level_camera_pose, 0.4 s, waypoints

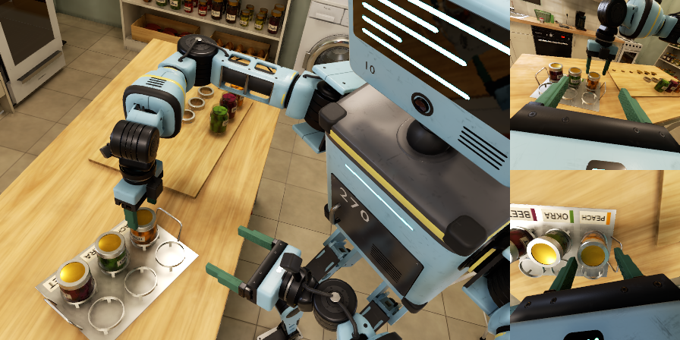R -146 677 515, 0 100 1, 33 -1 95, 68. L 46 586 375, -83 17 52, 53 0 85, 92. Base. Camera 786, 11 70 71, 99 -16 0
R463669379500600501533499595068 L511646344417517552553500585092 B500500500

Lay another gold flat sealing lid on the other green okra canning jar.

R459668413501600500533500595068 L511647344
